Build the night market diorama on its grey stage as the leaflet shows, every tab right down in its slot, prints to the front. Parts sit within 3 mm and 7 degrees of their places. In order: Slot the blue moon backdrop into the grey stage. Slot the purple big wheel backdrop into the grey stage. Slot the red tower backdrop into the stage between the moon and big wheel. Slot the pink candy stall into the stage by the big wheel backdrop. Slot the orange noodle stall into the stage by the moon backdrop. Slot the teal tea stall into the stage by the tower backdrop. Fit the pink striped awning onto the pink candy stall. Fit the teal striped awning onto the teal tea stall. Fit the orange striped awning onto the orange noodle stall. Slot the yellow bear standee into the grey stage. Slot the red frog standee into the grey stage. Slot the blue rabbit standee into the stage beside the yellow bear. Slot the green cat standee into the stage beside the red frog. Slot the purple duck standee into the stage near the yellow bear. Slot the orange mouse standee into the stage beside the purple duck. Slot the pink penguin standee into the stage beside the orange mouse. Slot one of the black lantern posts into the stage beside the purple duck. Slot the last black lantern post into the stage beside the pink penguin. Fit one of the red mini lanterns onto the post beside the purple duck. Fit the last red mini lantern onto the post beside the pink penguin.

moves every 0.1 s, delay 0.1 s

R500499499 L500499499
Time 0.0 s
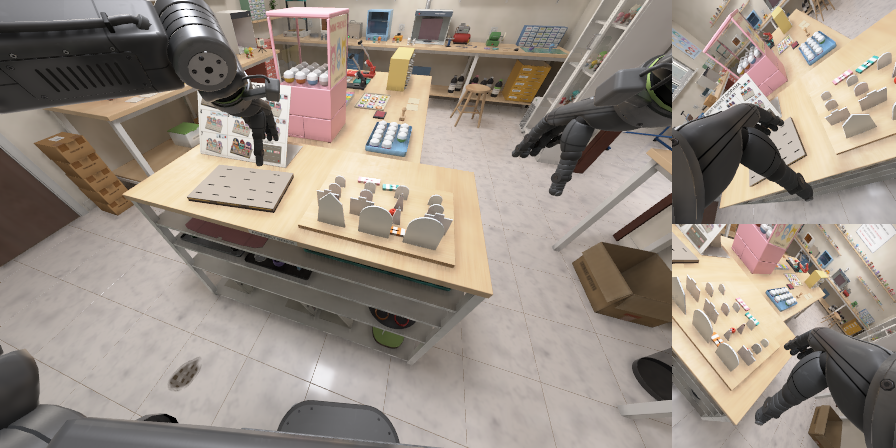C547 R575548323500600500507500600081t513490603i518589604m503590605r489590602l476588586e614508236 L465556355500600500493500400080t513510603i518411604m503410605r489410602l476412586e401515287 E504547

R504498500503500500500
R511497503507500499500
R521495505512500499500
R530494508517500499500
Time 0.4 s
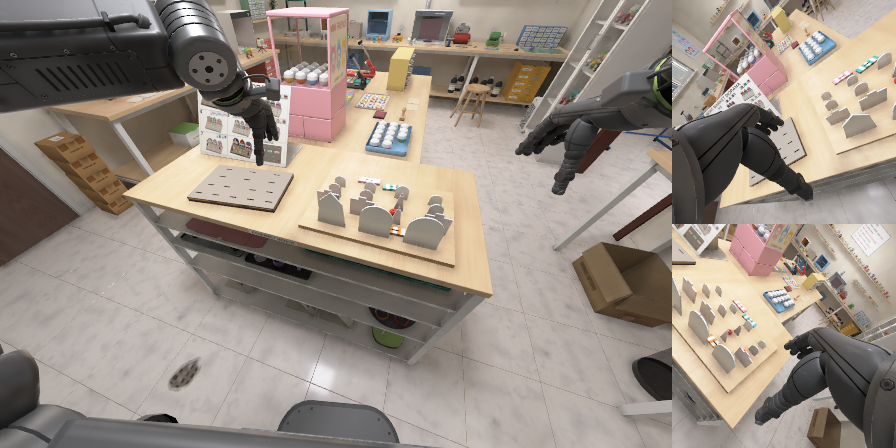C547 R578547324500600506507494600081t513490603i518589604m503590605r489590602l476588586e617511234 L465556355500600500493500400080t513510603i518411604m503410605r489410602l476412586e402515287 E504547

R535493510521500499500
R538493511522500498500
R534493510520500498500
R527495508517500498500 L499500499
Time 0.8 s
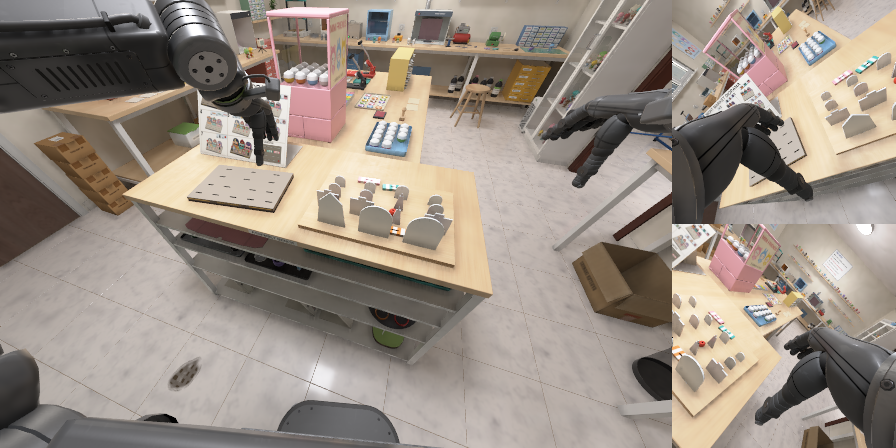C547 R590544329501596528507471596081t513490603i518589604m503590605r489590602l476588586e624525229 L465556355500600500493500400080t513510603i518411604m503410605r489410602l476412586e401515287 E504547

R518496506512500498500
hold
R504498501503501499500
hold
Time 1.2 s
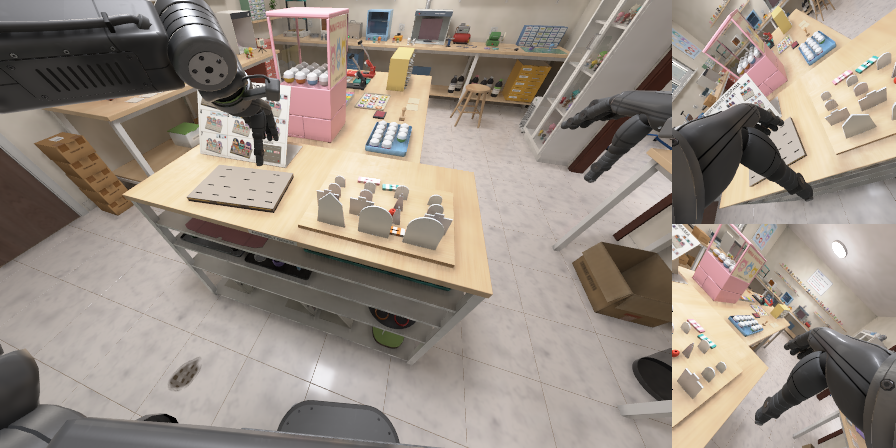C547 R594544331502592538506462592081t513490603i518589604m503590605r489590602l476588586e626533229 L465556355500600500493500400080t513510603i518411604m503410605r489410602l476412586e401515287 E504547

hold
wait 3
R499499498
R499499497
hold
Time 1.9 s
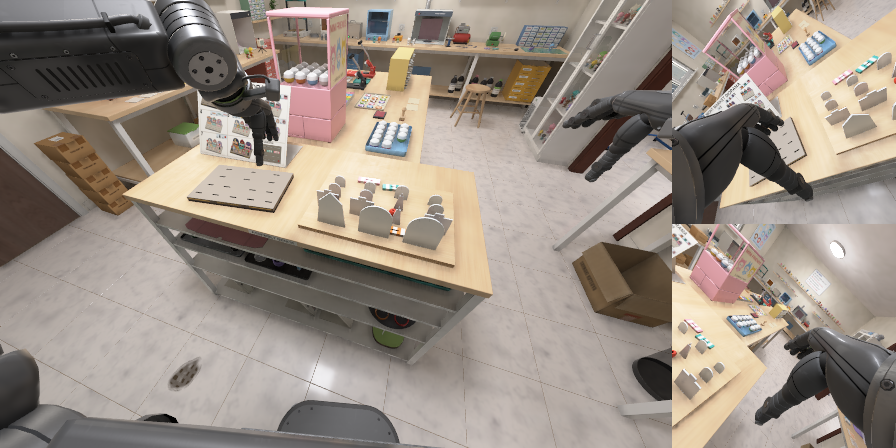C547 R595543331503592538507461592081t513490603i518589604m503590605r489590602l476588586e627533229 L465556355500600500493500400080t513510603i518411604m503410605r489410602l476412586e401515287 E504547

hold
hold
R499498499 L499499499
R499495499e500497501 L499495499e500496501
R499488499e500490501 L499489499e500490501
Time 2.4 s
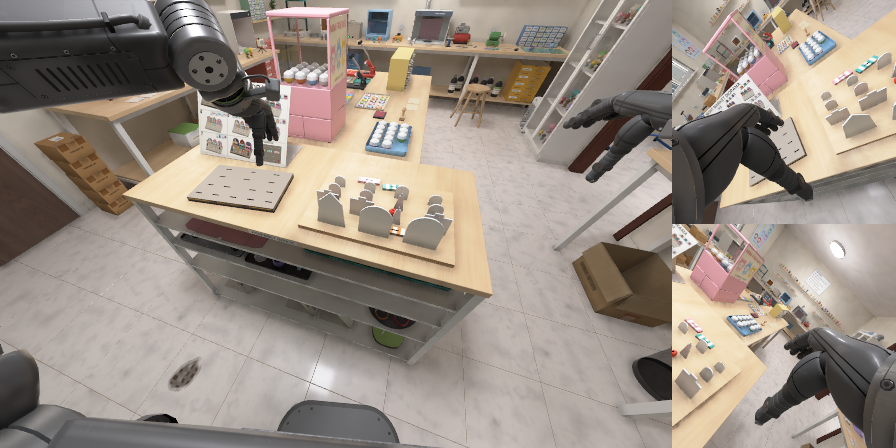C547 R595543331503592538507461592081t513490603i518589604m503590605r489590602l476588586e627533229 L465556355500600500493500400080t513510603i518411604m503410605r489410602l476412586e401515287 E504547

R499480498e500482500 L499481499e500481501
R499473498e499473500 L499473498e501475500
R499468498e498468499 L499467498e501472500
R499468499e499468499 L499468499e501472500
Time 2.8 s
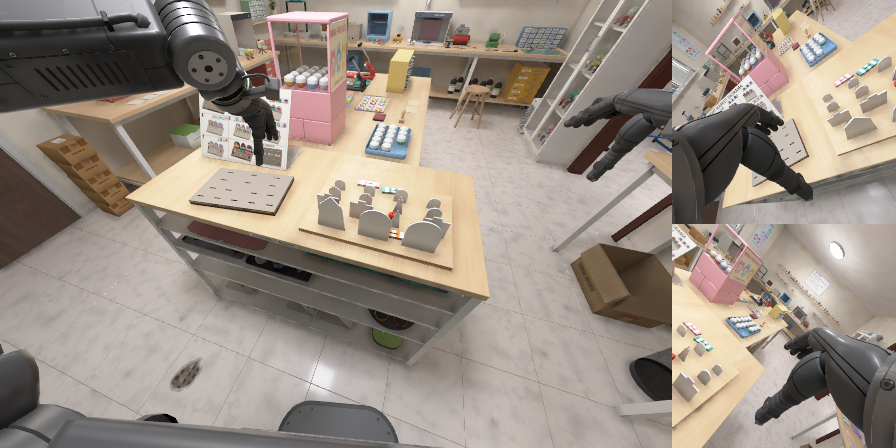C547 R595543331503592538507461592081t513490603i518589604m503590605r489590602l476588586e627532229 L465556355500600500493500400080t513510603i518411604m503410605r489410602l476412586e401514286 E504547

R499470499e499469500 L499470499e501472501
R499470499e499470500 L499471499e501472501
R500472499e500472500 L500472499e501473501
R500472498e500472500 L500473499e501473501
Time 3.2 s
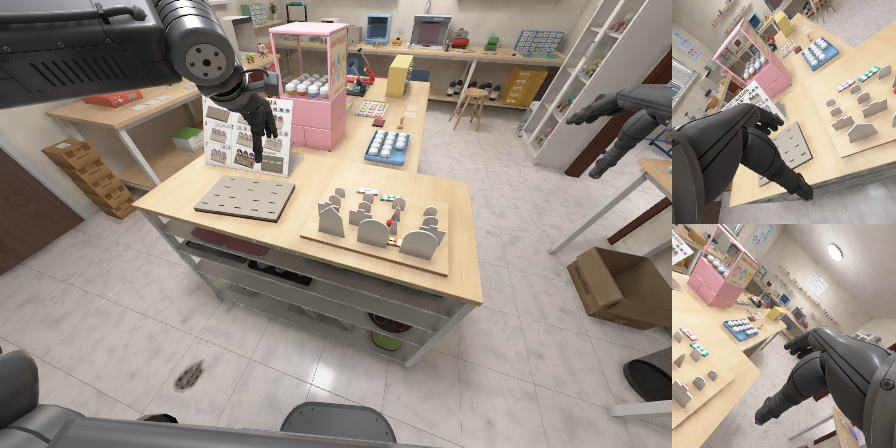C547 R595542331503592538507461592081t513490603i518589604m503590605r489590602l476588586e626531229 L465555355500600500493500400080t513510603i518411604m503410605r489410602l476412586e402514286 E504547

R499472498e500472499 L499472499e500473501
R499471499e500471500 L499471499e500472501
R499471499e500470500 L499471498e500472500
R499472499e500471500 L499472498e500472501
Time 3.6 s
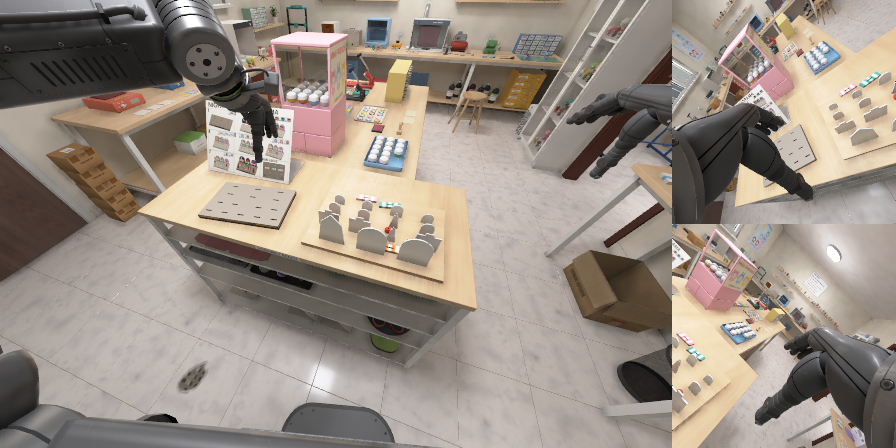C547 R595542331503592538507461592081t513490603i518589604m503590605r489590602l476588586e626532229 L465555355500600500493500400080t513510603i518411604m503410605r489410602l476412586e402514286 E504547

R499473498e500473500 L499474499e500472501
R499477498e501477500 L499478499e500474501
R499484499e501484500 L499485499e500481501
R500492499e501491500
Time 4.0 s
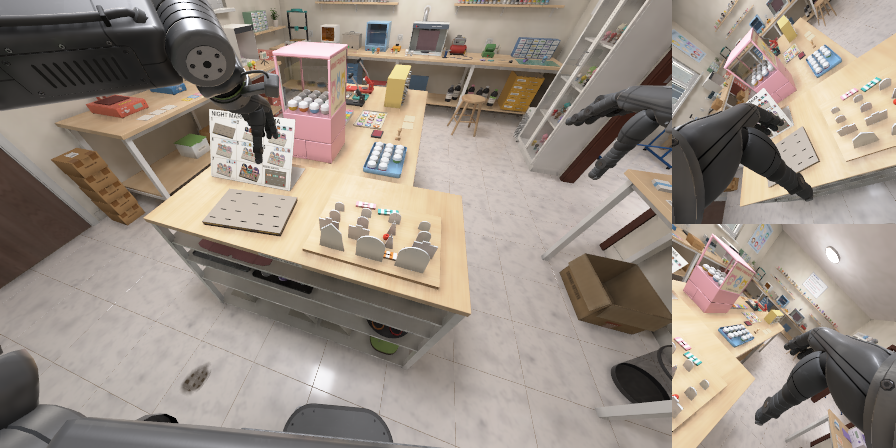C547 R595543331503592538507461592081t513490603i518589604m503590605r489590602l476588586e627533229 L465556355500600500493500400080t513510603i518411604m503410605r489410602l476412586e401514287 E504547

Re500495500
hold
hold
hold
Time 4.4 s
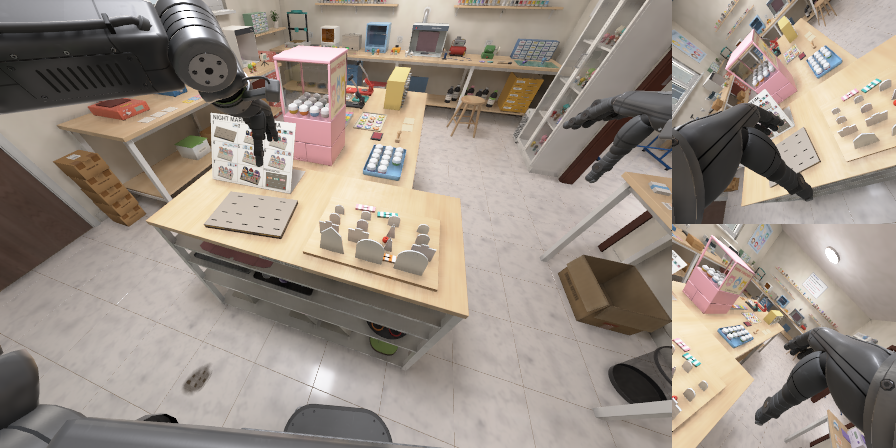C547 R595544331503592538507462592081t513490603i518589604m503590605r489590602l476588586e627534229 L465557355500600500493500400080t513510603i518411604m503410605r489410602l476412586e401515286 E504547

B501501497
B505502489
B511504478
B517506467
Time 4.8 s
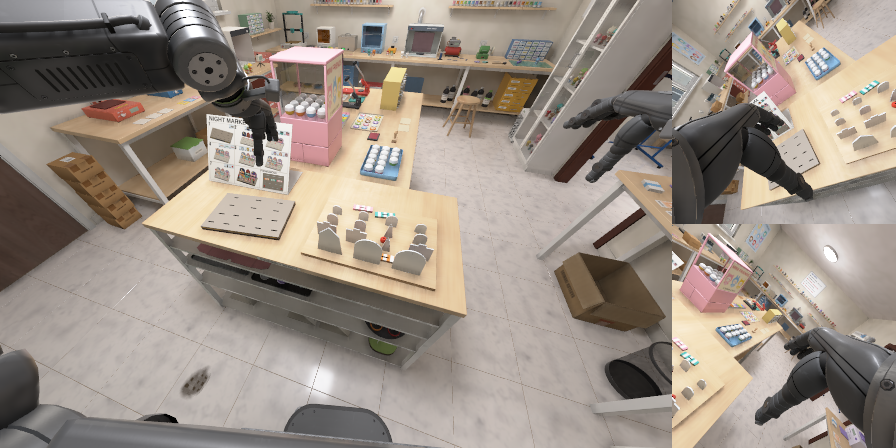C547 R595543331503592539507461592081t513490603i518589604m503590605r489590602l476588586e627534230 L465556356500600500493500400080t513510603i518411604m503410605r489410602l476412586e401515288 E504547

B522508456
B527510446
B531511438
B535512432
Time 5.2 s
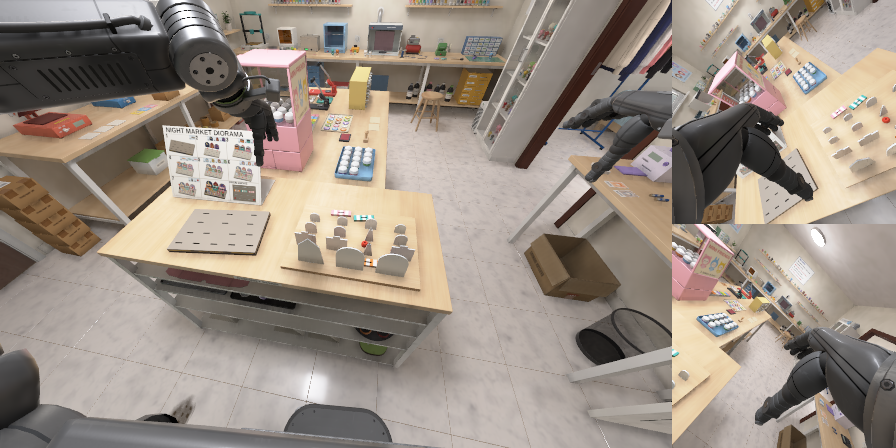C547 R595543331503592538507461592081t513490603i518589604m503590605r489590602l476588586e627534229 L465557355500600500493500400080t513510603i518411604m503410605r489410602l476412586e402515287 E504547

B537512428
B538513425
B538513423
B538513424
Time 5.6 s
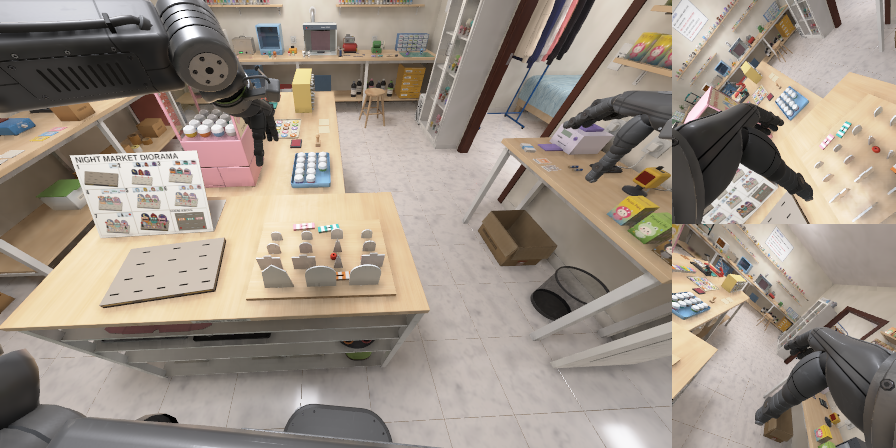C547 R595543331503592538507462592081t513490603i518589604m503590605r489590602l476588586e627534229 L465557355500600500493500400080t513510603i518411604m503410605r489410602l476412586e402515286 E504547

B537512427
B535511431
R500499498 B531511438
B527510446
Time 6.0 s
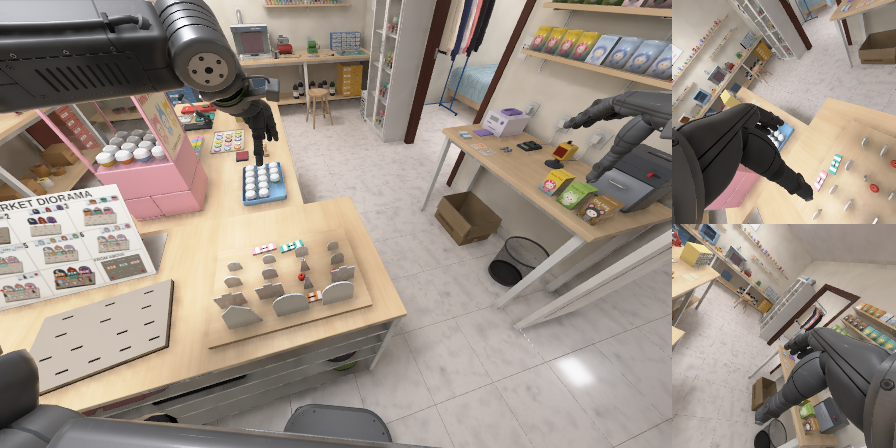C547 R595543330503592538507462592081t513490603i518589604m503590605r489590602l476588586e627534228 L465557355500600500493500400080t513510603i518411604m503410605r489410602l476412586e401515286 E504547

B523508455
B517506465
B511505476
B506503488
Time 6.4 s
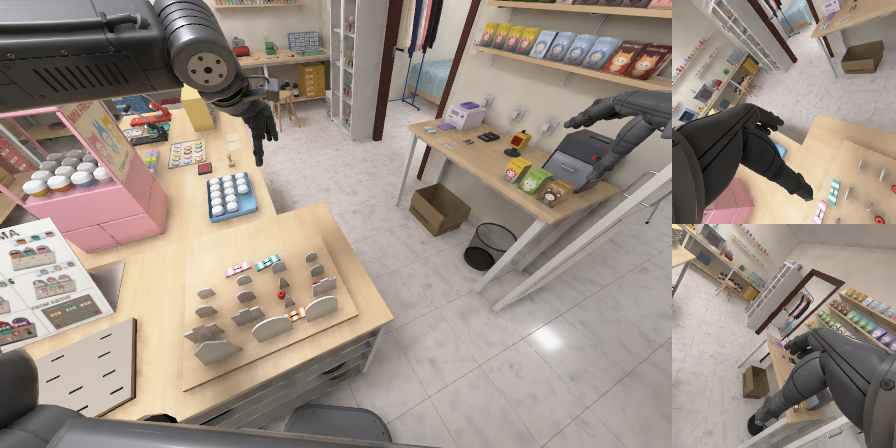C547 R595543330503592538507462592081t513490603i518589604m503590605r489590602l476588586e627534228 L465557355500600500493500400080t513510603i518411604m503410605r489410602l476412586e401515285 E504547

hold
L499499498
hold
hold
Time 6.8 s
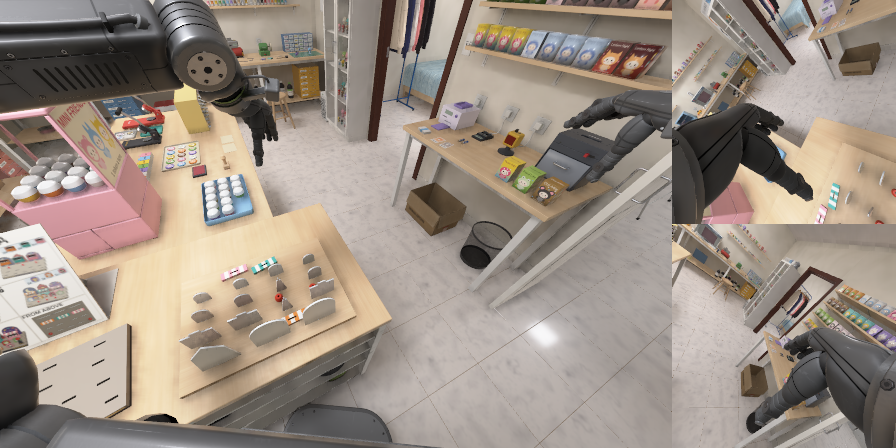C547 R595543331503592539507461592081t513490603i518589604m503590605r489590602l476588586e627534229 L465556355500600500493500400080t513510603i518411604m503410605r489410602l476412586e401515287 E504547

hold
hold
hold
hold
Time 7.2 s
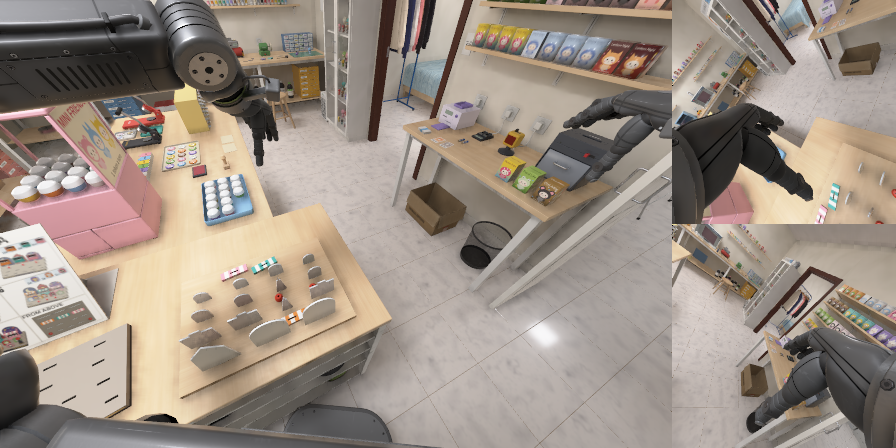C547 R595543331503592538507462592081t513490603i518589604m503590605r489590602l476588586e627534228 L465557355500600500493500400080t513510603i518411604m503410605r489410602l476412586e401515286 E504547

E503500
E520503
E549507
E583511
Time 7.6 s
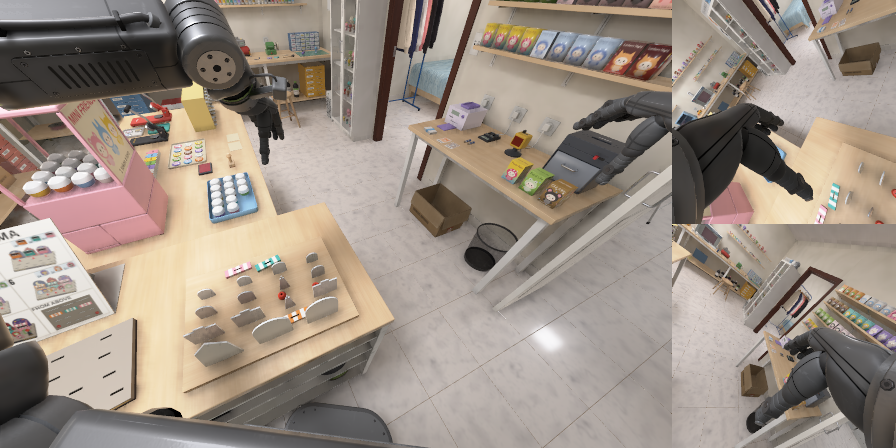C547 R599543326505592538511461592081t513490603i518589604m503590605r489590602l476588586e627534223 L470556357500600500488500401080t513510603i518411604m503410605r489410602l476412586e404515291 E507547

E612514
E629517
E632517
E619516
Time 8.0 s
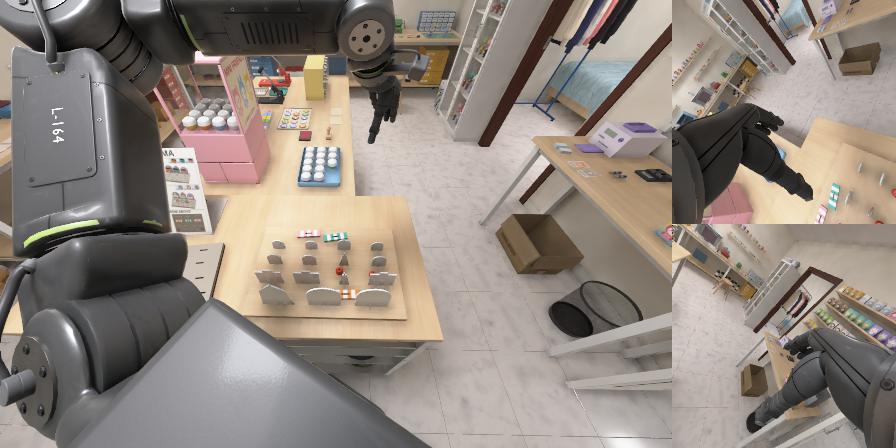C551 R635542261524592530557461572081t513490603i518589604m503590605r489590602l476588586e604532159 L541555354500600500438500421080t513510603i518411604m503410605r489410602l476412586e450514333 E538551

E591512
E555507
hold
hold
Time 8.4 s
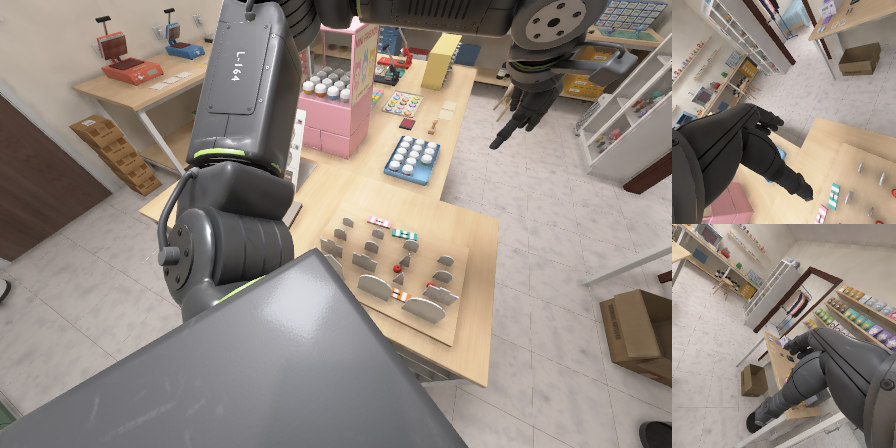C554 R637541218532592521577461551081t513490603i518589604m503590605r489590602l476588586e576532130 L577554336500600500417500444080t513510603i518411604m503410605r489410602l476412586e484513344 E556553

hold
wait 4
Lr500501500
Li501500500m501500500r500517501l501507503
Li502500500r501544490l503531505
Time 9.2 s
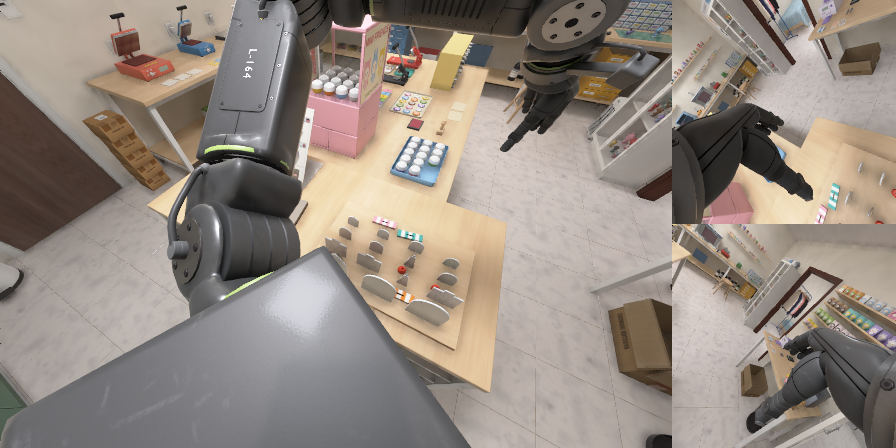C554 R637541217532592521577461550081t513490603i518589604m503590605r489590602l476588586e575532130 L578554335500600500416500445080t513510603i518411604m504410605r489414603l477414587e485513344 E557554

Lm502500500r502553464l506551489
Lr502537456l505546464
Ll505523460
Lr501501488l501503475
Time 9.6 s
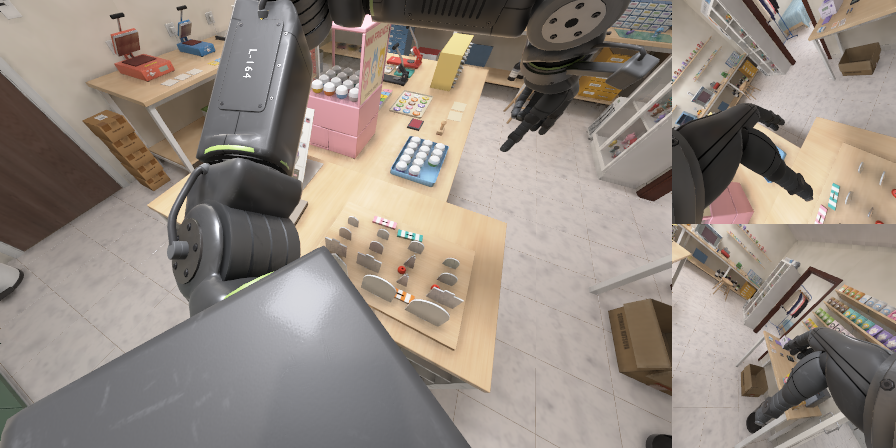C554 R637541217532592521577461550081t513490603i518589604m503590605r489590602l476588586e575532130 L578554335500600500416500445080t513510603i520411604m505410605r492467561l483468559e485513344 E557554

Ll500500494
Lr500499496l500500498
L498502500500501501500
L496507499501505503500r500500498l500500499
L492515498502510507500r500500499l500500499
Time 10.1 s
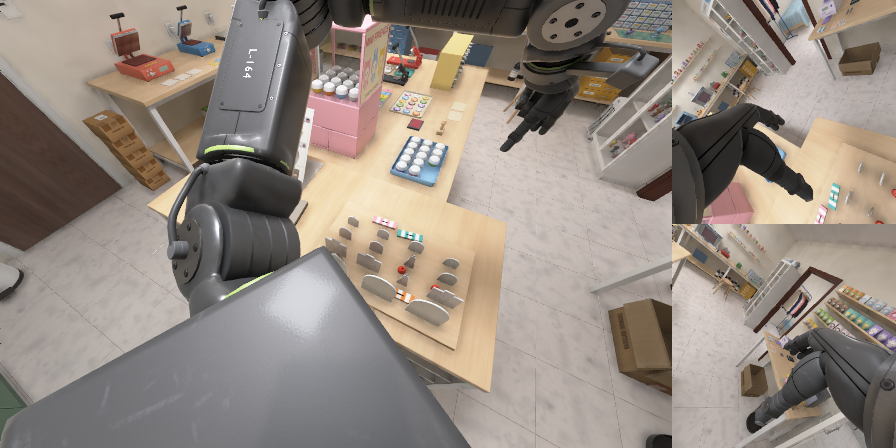C554 R637541217532592521577461550081t513490603i518589604m503590605r489590602l476588586e575532130 L578555335499600500416499446080t513511603i520411604m505410605r492466556l482468550e485513344 E557554

L488523496503517511500
L483532495503524515500
L478540493504531518500
L474547491503537521500
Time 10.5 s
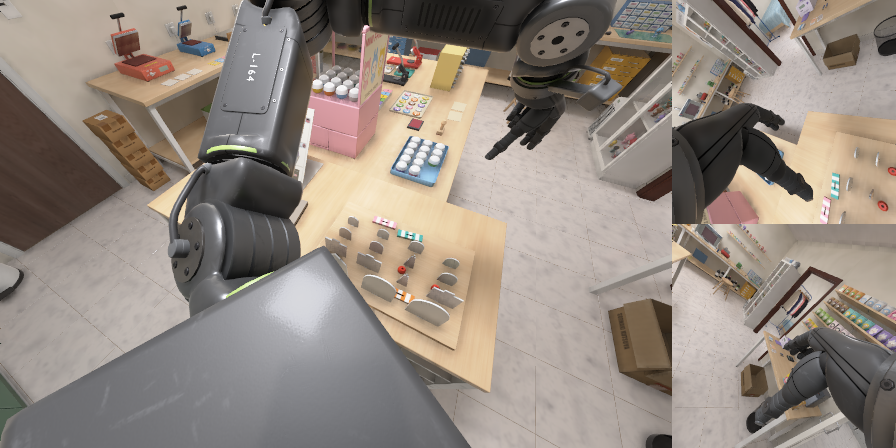C554 R637541217532592521577461550081t513490603i518589604m503590605r489590602l476588586e575532130 L574563334487599505408489463080t513511603i520411604m505410605r492466555l482468550e485517346 E557554

L469551490502544522500
L466554488501550522500
L462555486498555520500e497527511
L460555483496560518500e497528510
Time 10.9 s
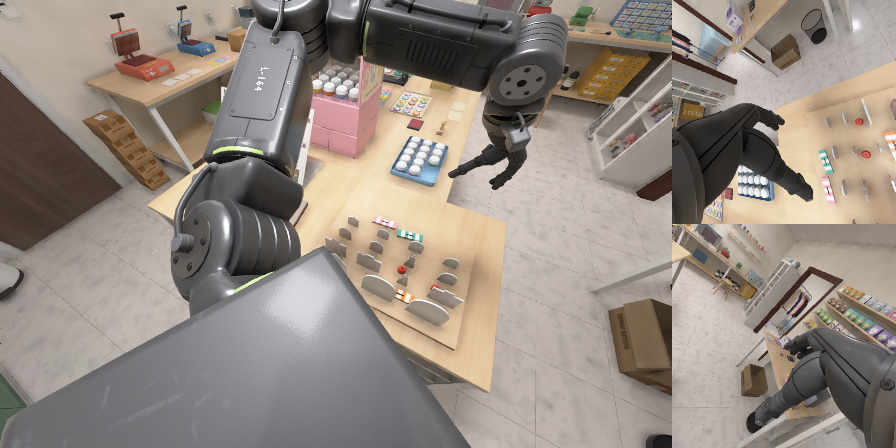C554 R637541217532592521577461550081t513490603i518589604m503590605r489590602l476588586e575532130 L565577332471594517405470503080t513511603i520411604m505410605r492466555l482468550e485523349 E557554

L458554481492563515500e494530510
L458552479489564512500e494530509
L458549477486564508500e493530508
L460545475483562503500e491529507
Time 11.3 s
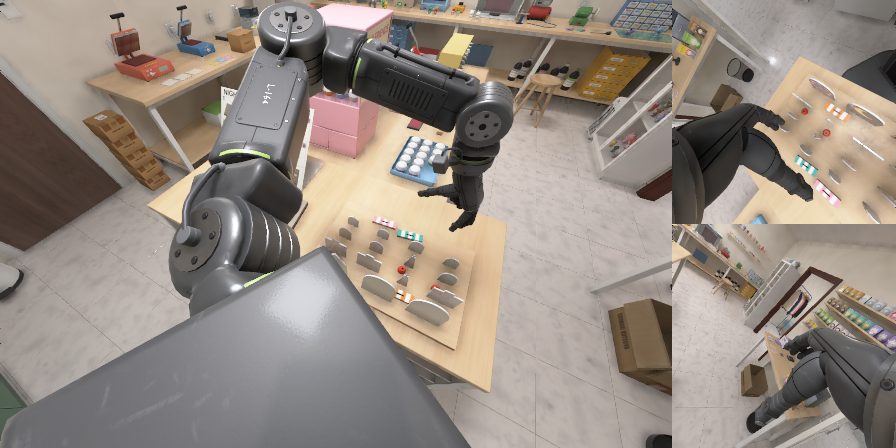C554 R637541217532592521577461550081t513490603i518589604m503590605r489590602l476588586e575532130 L551597325472590533442457569080t513511603i520411604m505410605r492466555l482468550e482534353 E557554

L461540472481559500500e490526506
L463535471479555496500e491525504
L466530471478550494500e492523503
L470525472478544492500e490521503
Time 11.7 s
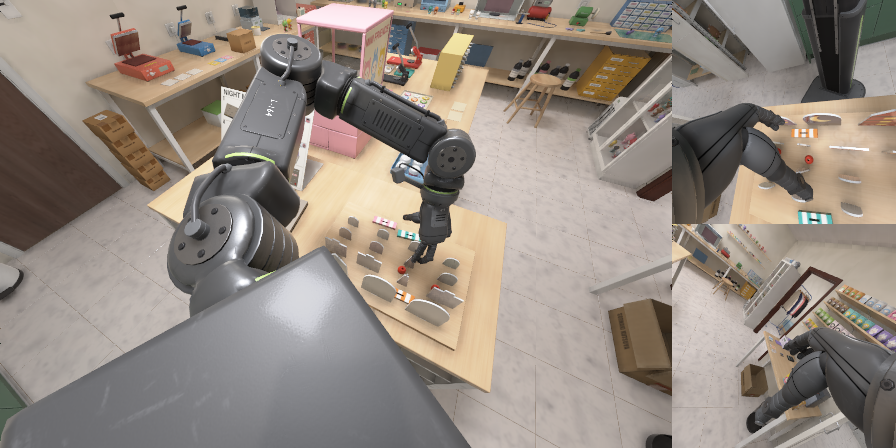C554 R637541217532592521577461550081t513490603i518589604m503590605r489590602l476588586e575532130 L541609318490596528492471595080t513511603i520411604m505410605r492466555l482468550e480541354 E557554

L473520474479538492500e492518502
L477516477482531492500
L481511481485524492500
L486507486488518494500
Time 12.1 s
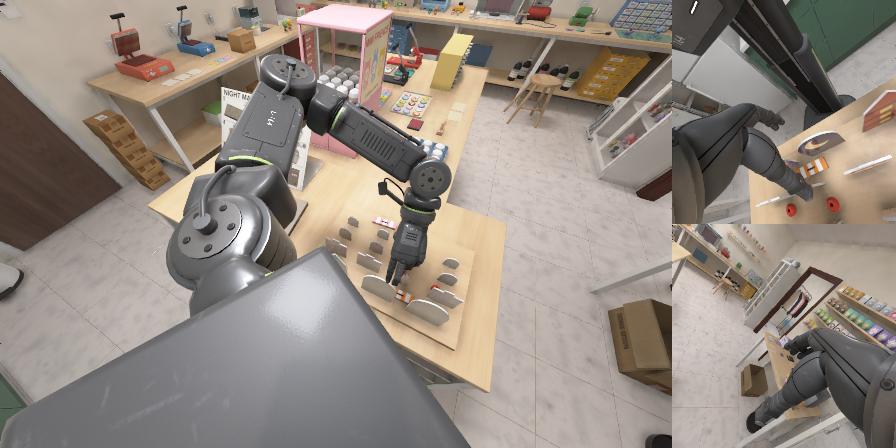C554 R637541217532592521577461550081t513490603i518589604m503590605r489590602l476588586e576532130 L532617308508600503538494592080t513511603i520411604m505410605r492466555l482468550e476548355 E557554

L491504491492511496500
L495502495
L497501497498503499500
hold
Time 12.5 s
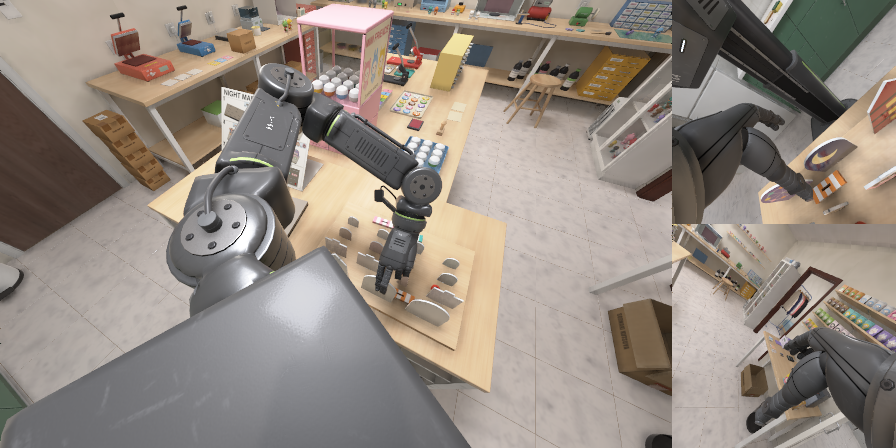C554 R637541217532592521577461550081t513490603i518589604m503590605r489590602l476588586e576532130 L529619304513599493549500587080t513511603i520411604m505410605r492466555l482468550e475550355 E557554

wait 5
L499499500
hold
hold
L498501500500499500500t500495501i500508501m500506500
L497503500t500489501i500514501m500511500
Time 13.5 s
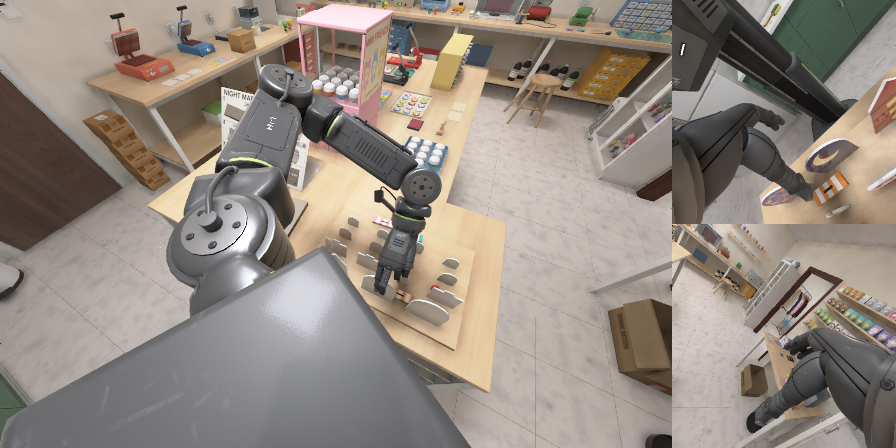C554 R637541217532592521577461550081t513490603i518589604m503590605r489590602l476588586e576532130 L529619304513599492550500587080t513510603i520411604m505411605r492466555l482468550e475550355 E557554

L497505500t500489501i500514501m500512500
L497507500t500487500i500511500m500512500
L497508501t500488500i500511500m500512500
L497508501500499499500t500488500i500511500m500512500
